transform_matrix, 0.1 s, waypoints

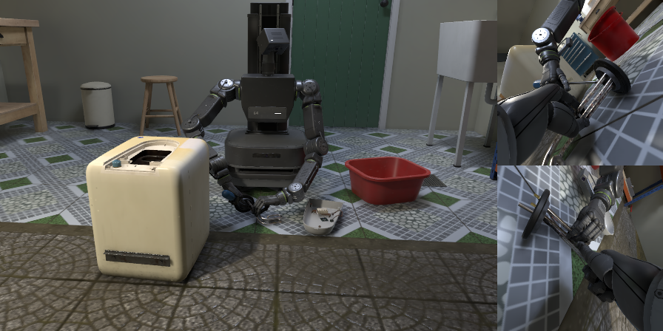R 577 -143 70, 29 -18 -94, 7 98 -16, 0, tips 53 82 65, 19 39 47, 5 26 51, -8 22 49, -23 31 59. L 519 -41 28, 18 -54 -82, -20 80 -57, 0, tips 14 -33 103, 17 -49 105, 2 -42 104, -10 -41 102, -24 -47 92. Base. Camera 2111 3 779, -95 -5 -31, -5 100 0
right matrix: -0.955 0.066 0.289 0.577 0.015 0.984 -0.177 -0.143 -0.296 -0.164 -0.941 0.070; gripper: 0.000; thumb: 0.053 0.082 0.065; index: 0.019 0.039 0.047; middle: 0.005 0.026 0.051; ring: -0.008 0.022 0.049; little: -0.023 0.031 0.059
left matrix: -0.963 -0.199 0.181 0.519 -0.266 0.796 -0.543 -0.041 -0.036 -0.571 -0.820 0.028; gripper: 0.000; thumb: 0.014 -0.033 0.103; index: 0.017 -0.049 0.105; middle: 0.002 -0.042 0.104; ring: -0.010 -0.041 0.102; little: -0.024 -0.047 0.092
base: 0.000 0.000 0.000

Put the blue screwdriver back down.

right matrix: -0.956 0.052 0.289 0.576 0.000 0.984 -0.177 -0.144 -0.294 -0.169 -0.941 0.068; thumb: 0.054 0.081 0.066; index: 0.019 0.041 0.046; middle: 0.004 0.028 0.050; ring: -0.009 0.024 0.044; little: -0.023 0.032 0.056
left matrix: -0.963 -0.198 0.184 0.517 -0.268 0.793 -0.547 -0.039 -0.037 -0.576 -0.816 0.021; thumb: 0.019 -0.071 0.077; index: 0.016 -0.023 0.092; middle: 0.005 -0.031 0.099; ring: -0.009 -0.036 0.099; little: -0.023 -0.044 0.091
